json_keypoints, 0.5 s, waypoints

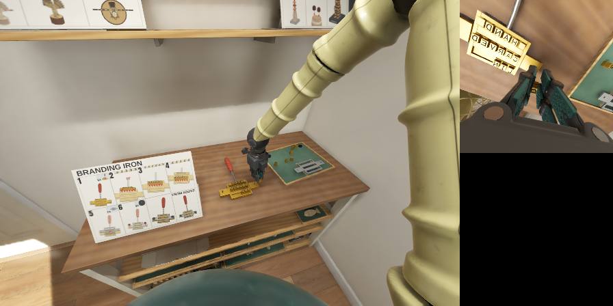R 653 -90 97, 7 -10 -99, 57 -81 12, 12. Base. Camera 136 6 662, 77 6 -64, 7 -100 0
{"arm": {"points": [645.6, -78.3, 215.8, 644.3, -77.3, 94.7, 662.6, -103.4, 98.5]}, "base": [0.0, 0.0, 0.000]}

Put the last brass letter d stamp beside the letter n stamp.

{"arm": {"points": [602.1, -34.5, 214.1, 609.5, -36.0, 93.9, 628.9, -40.4, 96.8]}}
